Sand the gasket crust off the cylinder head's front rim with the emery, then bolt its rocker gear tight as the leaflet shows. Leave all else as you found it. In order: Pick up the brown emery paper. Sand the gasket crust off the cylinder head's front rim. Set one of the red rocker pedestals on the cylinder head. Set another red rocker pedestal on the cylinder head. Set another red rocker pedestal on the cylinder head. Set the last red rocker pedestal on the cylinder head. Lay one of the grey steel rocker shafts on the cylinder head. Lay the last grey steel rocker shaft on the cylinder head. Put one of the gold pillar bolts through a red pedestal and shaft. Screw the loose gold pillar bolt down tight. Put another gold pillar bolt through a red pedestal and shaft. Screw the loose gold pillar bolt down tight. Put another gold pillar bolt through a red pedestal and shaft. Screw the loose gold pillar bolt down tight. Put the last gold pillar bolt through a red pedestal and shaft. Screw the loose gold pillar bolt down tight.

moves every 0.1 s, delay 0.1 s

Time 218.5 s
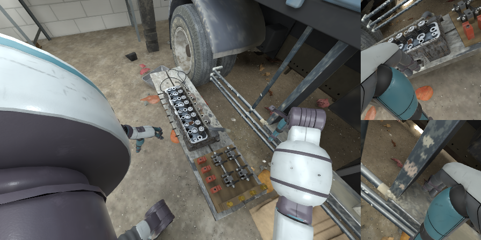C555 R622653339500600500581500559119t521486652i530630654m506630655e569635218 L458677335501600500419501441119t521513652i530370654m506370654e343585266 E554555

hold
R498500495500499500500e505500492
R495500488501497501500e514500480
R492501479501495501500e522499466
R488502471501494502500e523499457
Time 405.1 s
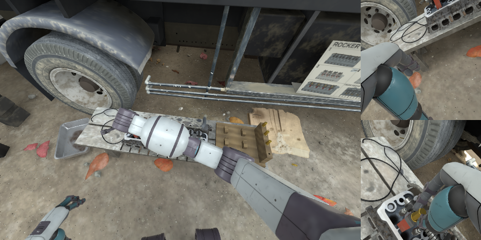C554 R432665356500600500469500595000t513546653i530572655m509556587e548627290 L390672251500600501508501400119t521513652i530370654m506370654e390579116 E494555

Rt511508497i496492497
Rt510509497
Rt505500500i499499500
Rt503498499i500501499
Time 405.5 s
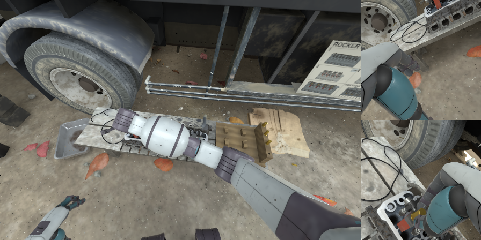C554 R432665356500600500469500595002t521543653i524575655m509556587e548627290 L390672251500600501508501400119t521513652i530370654m506370654e390579116 E494555

Rt502496499i500503499
Rt498497499i501502499
Rt492499500i506500500
Rt487504500i511496500
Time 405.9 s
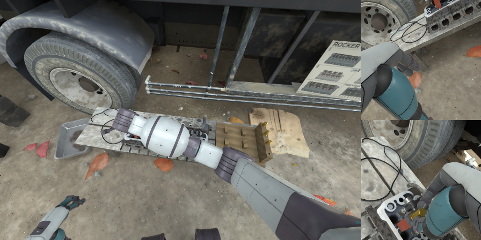C554 R432665355500600500469500595007t522540652i525578654m509556587e548627290 L390672251500600501508501400119t521513652i530370654m506370654e390579116 E494555

Rt487508500i512493500
Rt492508500i507492500
Rt500509500i501492499
Rt506509499i496491498
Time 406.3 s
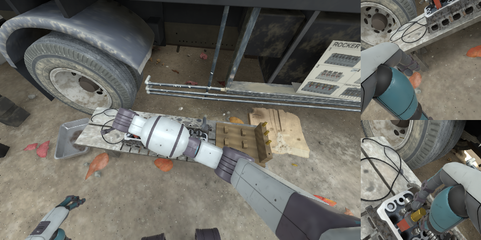C554 R432665355500600500469500595000t508547652i537571654m509556587e548627290 L390672251500600501508501400119t521513652i530370654m506370654e390579116 E494555

Rt509509499i495491497
Rt509505499i496494498
hold
Rt509505499i496494498
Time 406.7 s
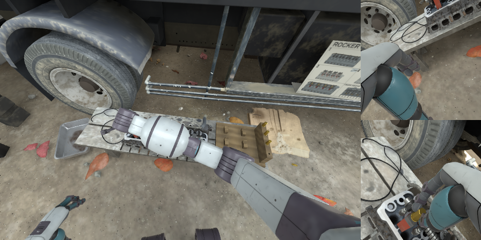C554 R432665355500600500469500595000t510549653i534569654m509556587e548627290 L390672251500600501508501400119t521513652i530370654m506370654e390579116 E494555

Rt510506498i496494497
Rt511506498i495494497
Rt511507498i495493497
Rt511508497i495492497
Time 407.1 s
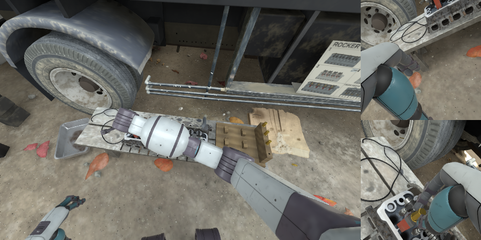C554 R432665356500600500469500595000t514545653i530572655m509556587e548627290 L390672251500600501508501400119t521513652i530370654m506370654e390579116 E494555

Rt511509497
hold
Rt504499499i499501499
Rt502496499i499503499
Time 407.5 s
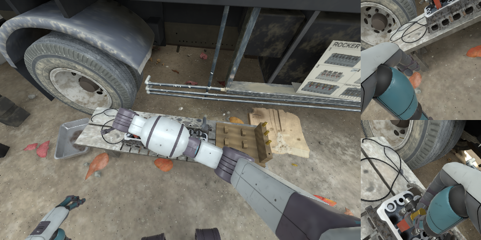C554 R432665356500600500469500595002t521543653i524574655m509556587e548627290 L390672251500600501508501400119t521513652i530370654m506370654e390579116 E494555

Rt500496499
R500500500t495498500i504501500
Rt490502500i510498500
Rt486507500i513494500
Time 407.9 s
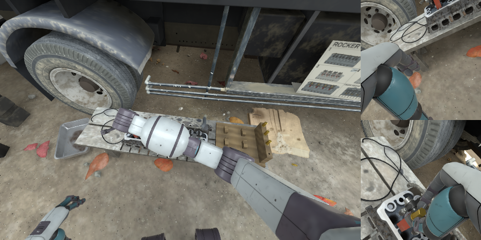C554 R432665356500600500469500595007t520540652i526577654m509556587e548627290 L390672251500600501508501400119t521513652i530370654m506370654e390579116 E494555

Rt489509500i510492499
Rt496508500i503492499
Rt504509500i497492499
Rt509509499i495491498
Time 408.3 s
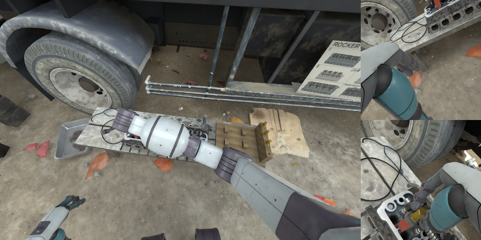C554 R432665356500600500469500595000t508548652i537569653m509556587e548627290 L390672251500600501508501400119t521513652i530370654m506370654e390579116 E494555

Rt510506500i496494499
Rt509505499
Rt509505499i496494498
Rt510506498i496494497
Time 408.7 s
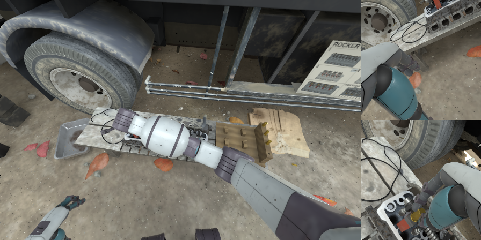C554 R432665356500600500469500595000t511548653i534569655m509556587e548627290 L390672251500600501508501400119t521513652i530370654m506370654e390579116 E494555

Rt510506498i495494497
Rt511507497i495494496
Rt511508497i495493497
Rt511509497i496492497
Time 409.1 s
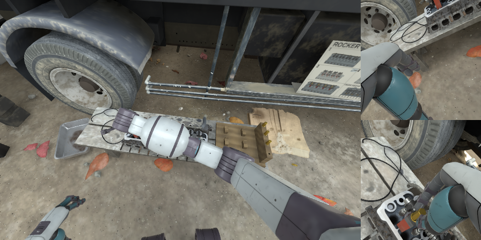C554 R432665356500600500469500595000t515545653i528573655m509556587e548627290 L390672251500600501508501400119t521513652i530370654m506370654e390579116 E494555

hold
Rt505500499i499499499
Rt503497499i499502499
Rt502496499i500503499
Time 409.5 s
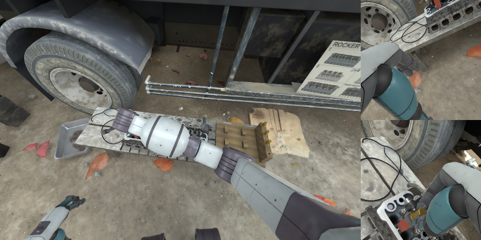C554 R432665356500600500469500595003t521543653i524575655m509556587e548627290 L390672251500600501508501400119t521513652i530370654m506370654e390579116 E494555

Rt497497500i502502500
Rt491500500i507499500
Rt487505500i512495500
Rt488508500i512493500
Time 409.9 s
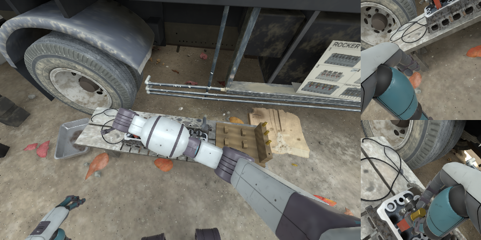C554 R432665356500600500469500595006t517540652i528577654m509556587e548627290 L390672251500600501508501400119t521513652i530370654m506370654e390579116 E494555

Rt493509500i506492499
Rt501509500i499492499
Rt507510499i495491498
Rt509509499i495491498
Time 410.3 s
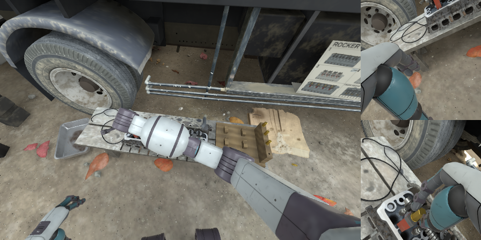C554 R432665356500600500469500595000t509549653i536568654m509556587e548627290 L390672251500600501508501400119t521513652i530370654m506370654e390579116 E494555

Rt509505499i496494498
hold
Rt510505498i496495497
Rt510506498i496494497
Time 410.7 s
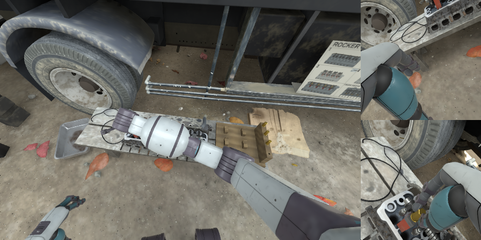C554 R432665356500600500469500595000t511548653i533570655m509556587e548627290 L390672251500600501508501400119t521513652i530370654m506370654e390579116 E494555

Rt511506498i495494497
Rt511507498i495493497
Rt511508497i495492497
Rt510509497
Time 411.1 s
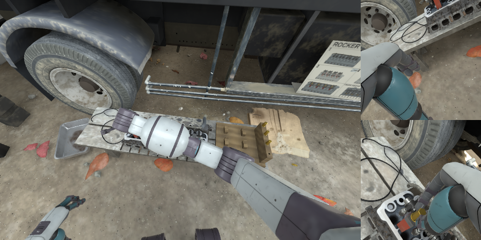C554 R432665356500600500469500595000t516544653i527574655m509556587e548627290 L390672251500600501508501400119t521513652i530370654m506370654e390579116 E494555

hold
Rt503499499i499501499
Rt502496499i500504499
Rt500496499i501503499
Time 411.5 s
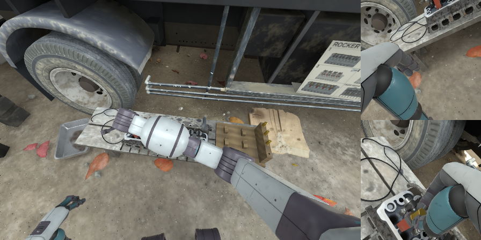C554 R432665356500600500469500595003t522542653i524576654m509556587e548627290 L390672251500600501508501400119t521513652i530370654m506370654e390579116 E494555

Rt494499500i505501500
R500500500t488503500i510497500
Rt486507500i512493500
Rt491508500i509492500
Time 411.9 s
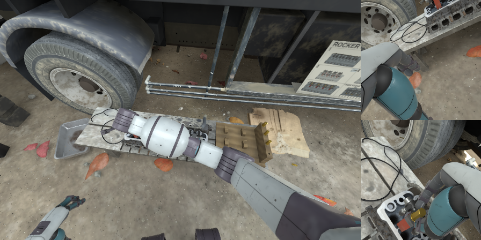C554 R432665356500600500469500595005t514541652i531576654m509556587e548627290 L390672251500600501508501400119t521513652i530370654m506370654e390579116 E494555

Rt498509500i502492499
Rt505509499i497491498
Rt509510499i495491498
Rt509506500i496494499
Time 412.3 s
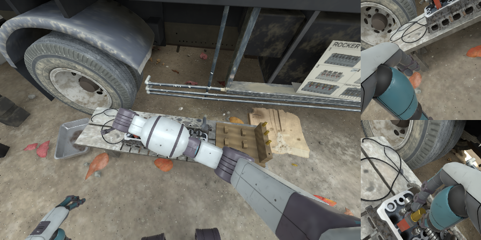C554 R432665356500600500469500595000t509549652i536568654m509556587e548627290 L390672251500600501508501400119t521513652i530370654m506370654e390579116 E494555

hold
Rt509505499i496495498
Rt510506498i496494497
Rt511506497i495494496
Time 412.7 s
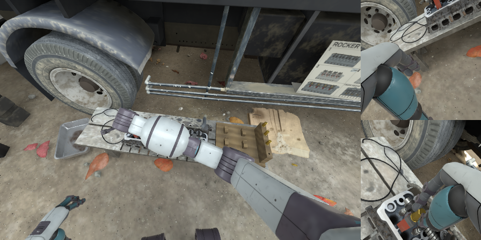C554 R432665356500600500469500595000t511548653i533570655m509556587e548627290 L390672251500600501508501400119t521513652i530370654m506370654e390579116 E494555

Rt511507497i495493496
Rt511508497i495493497
Rt511509497
hold
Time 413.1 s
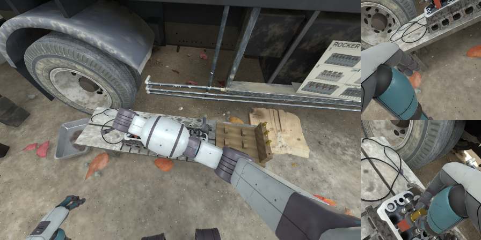C554 R432665356500600500469500595001t517544653i526574655m509556587e548627290 L390672251500600501508501400119t521513652i530370654m506370654e390579116 E494555

Rt505500500i499500500
Rt503497499i499503499
Rt502496499i499503499
Rt497498499i503502499
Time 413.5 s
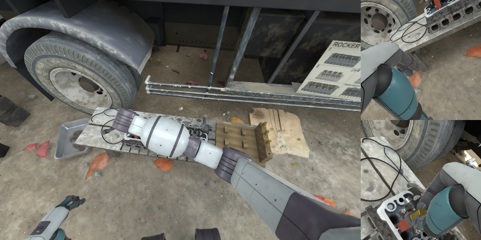C554 R432665356500600500469500595004t522542653i524577654m509556587e548627290 L390672251500600501508501400119t521513652i530370654m506370654e390579116 E494555

Rt490501500i508498500
Rt486506500i512495500
Rt488508500i511493500
Rt495508500i505492499
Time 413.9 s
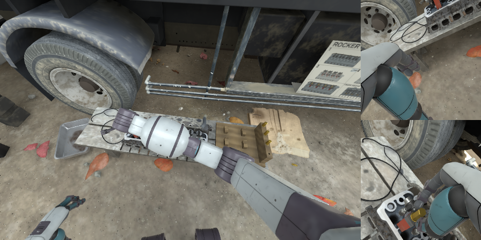C554 R432665356500600500469500595002t511543652i534575654m509556587e548627290 L390672251500600501508501400119t521513652i530370654m506370654e390579116 E494555

Rt503509500i499491499
Rt508509499i495490498
Rt509506500i495494499
R500501500t509505499
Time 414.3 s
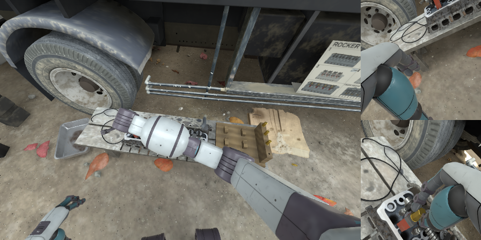C554 R432665356500600500469500595000t509549653i535568654m509556587e548627290 L390672251500600501508501400119t521513652i530370654m506370654e390579116 E494555

Rt509505499i496495498
Rt509506498i496494497
Rt510506498i496494497
Rt511507498i496494497
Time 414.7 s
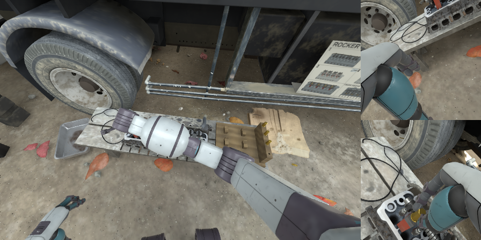C554 R432665356500600500469500595000t512547653i532571655m509556587e548627290 L390672251500600501508501400119t521513652i530370654m506370654e390579116 E494555

Rt511508497i495493496
Rt511508497i495492497
Rt510509497
Rt505500500i498499500
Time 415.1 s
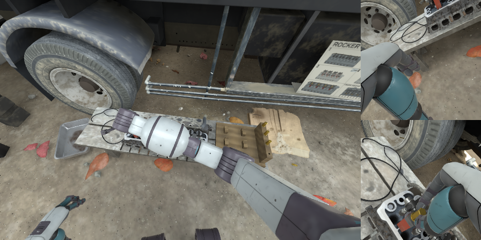C554 R432665356500600500469500595001t519544653i525574655m509556587e548627290 L390672251500600501508501400119t521513652i530370654m506370654e390579116 E494555

Rt503498499i500501499
Rt502496499i500503499
Rt499497499i502502499
Rt493499500i507500500
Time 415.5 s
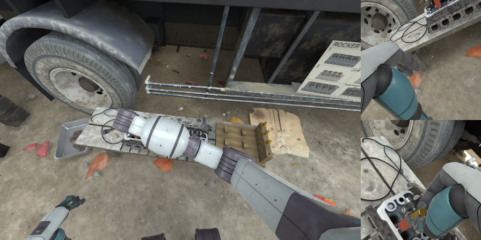C554 R432665356500600500469500595005t523541652i524577654m509556587e548627290 L390672251500600501508501400119t521513652i530370654m506370654e390579116 E494555

Rt487504500i511496500
Rt486508500i512493500
Rt492508500i507492500
Rt500509500i501492499
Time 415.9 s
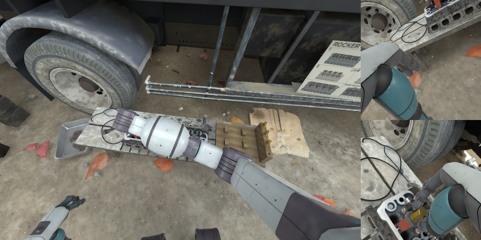C554 R432665355500600500469500595000t509545652i536573654m509556587e548627290 L390672251500600501508501400119t521513652i530370654m506370654e390579116 E494555

Rt507509499i496491498
Rt509509499i495491497
Rt509505499i496494498
Ri496495498
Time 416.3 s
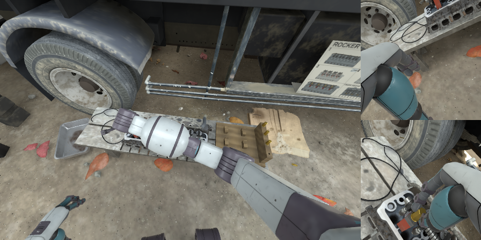C554 R432665355500600500469500595000t510549653i535568654m509556587e548627290 L390672251500600501508501400119t521513652i530370654m506370654e390579116 E494555

Rt509505499i496495498
Rt510506498i496494497
Rt511506498i495494497
Rt511507498i495493497
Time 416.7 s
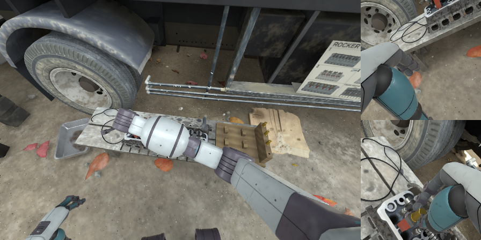C554 R432665356500600500469500595000t513547653i532571655m509556587e548627290 L390672251500600501508501400119t521513652i530370654m506370654e390579116 E494555

Rt511508497i495492497
Rt510509497
Rt509510497
Rt504499499i499501499
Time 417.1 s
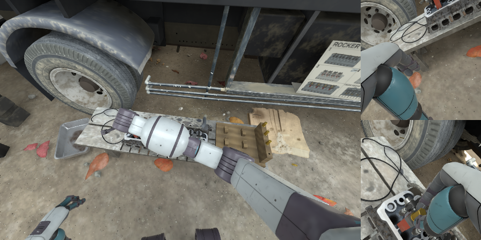C554 R432665356500600500469500595001t519543653i525574655m509556587e548627290 L390672251500600501508501400119t521513652i530370654m506370654e390579116 E494555

Rt503496499i499503499
Rt501496499
Rt495498500i504501500
Rt489502500i509498500
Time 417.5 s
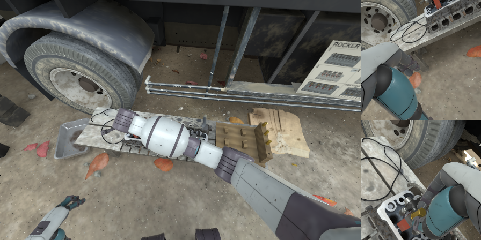C554 R432665355500600500469500595006t522540652i524577654m509556587e548627290 L390672251500600501508501400119t521513652i530370654m506370654e390579116 E494555

Rt486507500i513494500
Rt490509500i510492500
Rt497508500i504492499
Rt504509499i497491498
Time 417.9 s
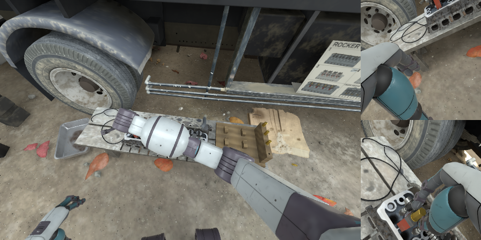C554 R432665355500600500469500595000t508546652i537571654m509556587e548627290 L390672251500600501508501400119t521513652i530370654m506370654e390579116 E494555

Rt508509499i495491497
Rt509506500i495494499
hold
Rt509505499i496495498
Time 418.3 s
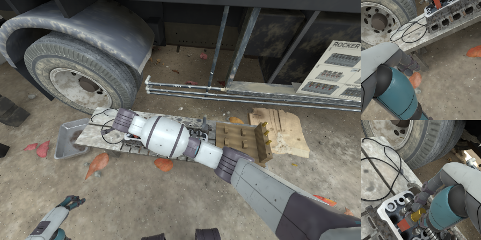C554 R432665355500600500469500595000t510548653i534569654m509556587e548627290 L390672251500600501508501400119t521513652i530370654m506370654e390579116 E494555

Rt509506498i496494497
Rt510506497i495494496
Rt511507497
Rt511508497i495492497
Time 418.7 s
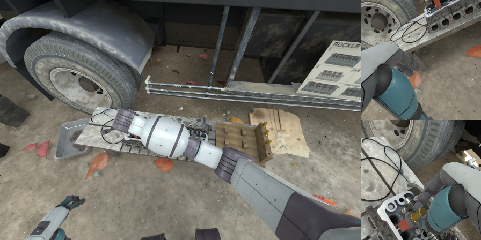C554 R432665356500600500469500595000t514545653i530572654m509556587e548627290 L390672251500600501508501400119t521513652i530370654m506370654e390579116 E494555

Rt510509497
Rt509510497
Rt505500500i499499500
Rt503497499i499502499
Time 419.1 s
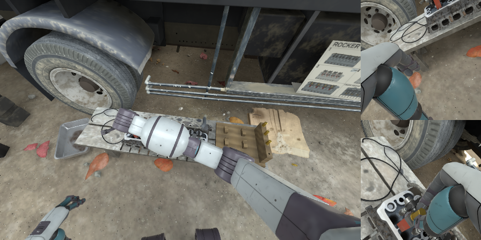C554 R432665356500600500469500595002t521543653i524575655m509556587e548627290 L390672251500600501508501400119t521513652i530370654m506370654e390579116 E494555

Rt501496499i499503499
Rt497497500i502502499
Rt491500500i508499500
Rt487505500i512495500
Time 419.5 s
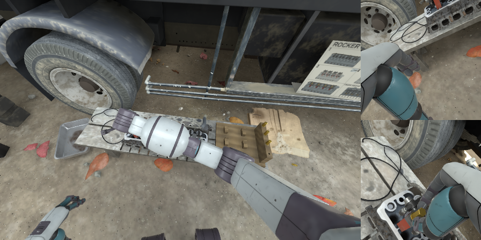C554 R432665355500600500469500595007t521540652i525578654m509556587e548627290 L390672251500600501508501400119t521513652i530370654m506370654e390579116 E494555

Rt488508500i512493500
Rt494508500i506492499
Rt501509500i499492499
Rt507510499i495491498
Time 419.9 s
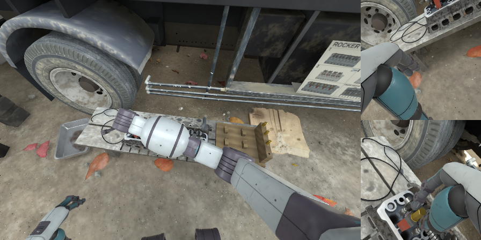C554 R432665355500600500469500595000t508547653i537570654m509556587e548627290 L390672251500600501508501400119t521513652i530370654m506370654e390579116 E494555

Rt508509499i495491498
Rt509506499i496494498
Rt509505499
Rt510505498i496495497
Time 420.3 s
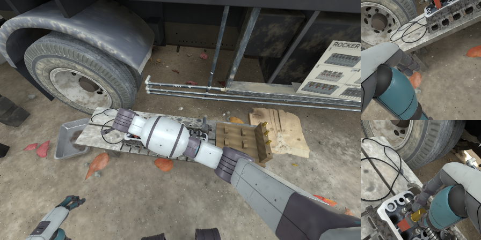C554 R432665356500600500469500595000t510548653i534569655m509556587e548627290 L390672251500600501508501400119t521513652i530370654m506370654e390579116 E494555

Rt511506498i496494497
Rt511506498i495494497
Rt511507497i495493497
Rt511508497i495492497
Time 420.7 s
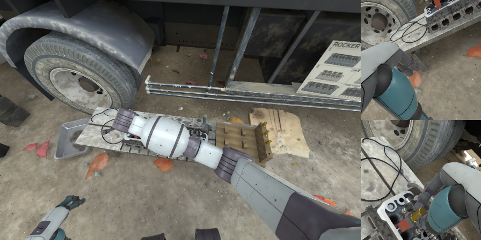C554 R432665356500600500469500595000t514545653i529572655m509556587e548627290 L390672251500600501508501400119t521513652i530370654m506370654e390579116 E494555

Rt511509497
hold
Rt506498500i499502500
Rt505496500i499504500
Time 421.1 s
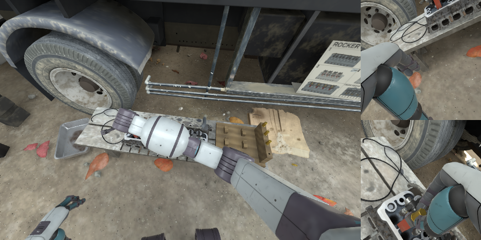C554 R432665356500600500469500595001t518543653i524574655m509556587e548627290 L390672251500600501508501400119t521513652i530370654m506370654e390579116 E494555

Rt502496500i500503499
Rt494499500i505501499
Rt488503500i510497500
Rt487507500i513493500
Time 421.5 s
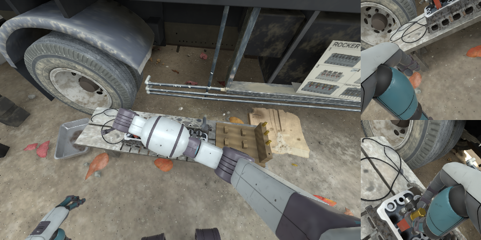C554 R432665356500600500469500595007t519540653i527577654m509556587e548627290 L390672251500600501508501400119t521513652i530370654m506370654e390579116 E494555

Rt491508500i509492500
Rt498509499i502492499
Rt505510499i496491498
Rt509510498i495491497
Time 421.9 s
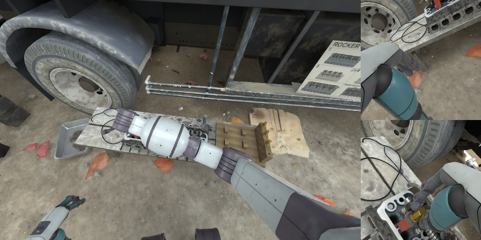C554 R432665355500600500469500595000t508548653i537569654m509556587e548627290 L390672251500600501508501400119t521513652i530370654m506370654e390579116 E494555

Rt510506499i496493498
hold
Rt510506499i496494497
Rt511506499i495494497
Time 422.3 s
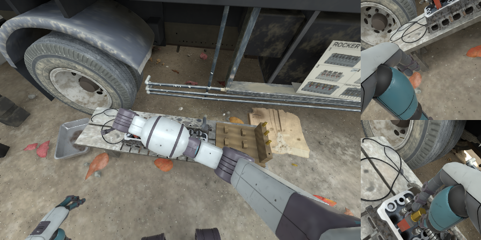C554 R432665356500600500469500595000t510547653i534570655m509556587e548627290 L390672251500600501508501400119t521513652i530370654m506370654e390579116 E494555

Rt511507498i494494497
Rt512507498i494493497
R501500500t513508497i495492497
Rt513508497
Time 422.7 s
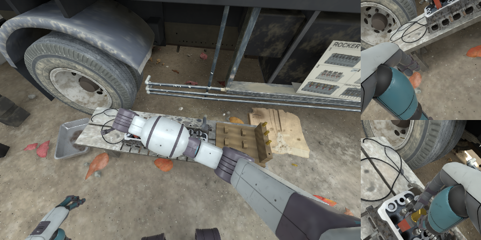C554 R431665355500600500469500595000t512545653i528573655m509556587e548627290 L390672251500600501508501400119t521513652i530370654m506370654e390579116 E494555

Rt513509497
Rt510508498i499492497
Rt508503499i498498498
Rt503497499i498503499
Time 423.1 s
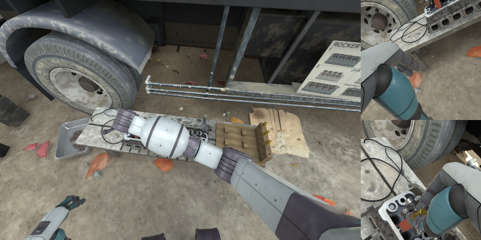C554 R431665355500600500468500595001t522544653i525575655m509556587e548627290 L390672251500600501508501400119t521513652i530370654m506370654e390579116 E494555

Rt501495500i499503500
Rt500496500i500502500
Rt499498500
hold
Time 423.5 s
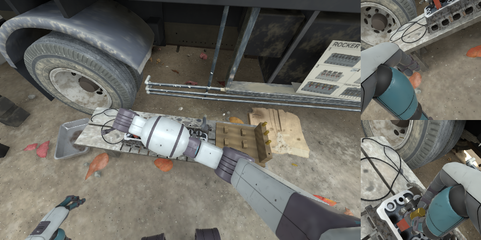C554 R432665355500600500469500595008t523539652i524578654m509556587e548627290 L390672251500600501508501400119t521513652i530370654m506370654e390579116 E494555

hold
Rm500499502
Rt499499501i500499501m500498505
hold
R500501500i499500500m500499504
Rt500498501i500501500
